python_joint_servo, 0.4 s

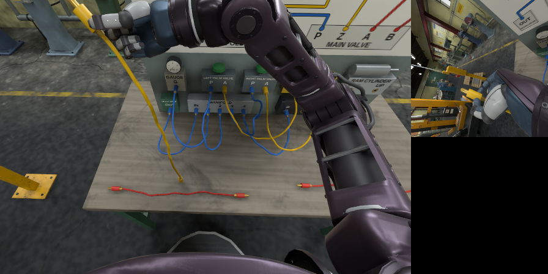R joints 74 18 -47 118 82 -56 127, 369 160 1327, -47 88 7, 75 44 -50, 4, tips 15 26 91, 15 47 93, 5 38 53, -9 36 47, -18 35 43. Torso joints 736. Base. Head 2 56. Camera 122 1 1445, 56 2 -83, 3 -100 0
arm.servo_j([1.291, 0.312, -0.812, 2.065, 1.429, -0.971, 2.211])
arm.gripper.move(0.004)
arm.move_thumb(0.015, 0.026, 0.091)
arm.move_index(0.015, 0.047, 0.093)
arm.move_middle(0.005, 0.038, 0.053)
arm.move_ring(-0.009, 0.036, 0.047)
arm.move_little(-0.018, 0.035, 0.043)
torso.move(0.736)
base.move(0.000, 0.000, 0.000)
head.move(0.027, 0.978)

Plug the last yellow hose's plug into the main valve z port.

arm.servo_j([1.289, 0.318, -0.808, 2.067, 1.435, -0.971, 2.207])
arm.gripper.move(0.000)
arm.move_thumb(0.018, 0.050, 0.074)
arm.move_index(0.022, 0.021, 0.071)
arm.move_ring(-0.009, 0.035, 0.048)
arm.move_little(-0.018, 0.034, 0.044)
base.move(0.001, -0.008, 0.000)
